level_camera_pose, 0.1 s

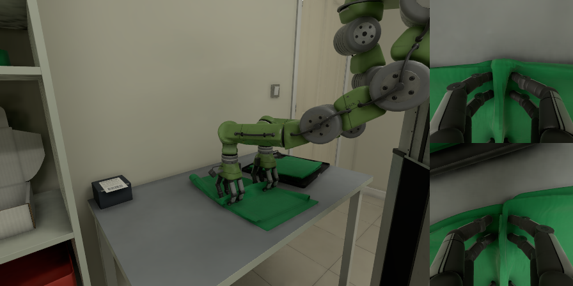R 199 415 885, 0 100 0, 58 0 -82, 25, tips 19 -22 146, 18 19 145, -18 18 145, -18 -18 146. L 46 415 781, -1 100 1, -57 -1 82, 30, tips 18 25 146, 18 -21 145, -18 -20 145, -18 23 145. Base. Camera 1232, -1 24 97, 100 2 0
R550604471500600500558500418025t500500500i500500500m500500500r500500500 L512604445499600501443499582030t500500500i500500500m500500500r500500500 B500500500

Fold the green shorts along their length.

R549604471500600500558500418026i500502501m500502501r500498501 L512605445500600500443500582031t500499500i500498500m500496501r500503501
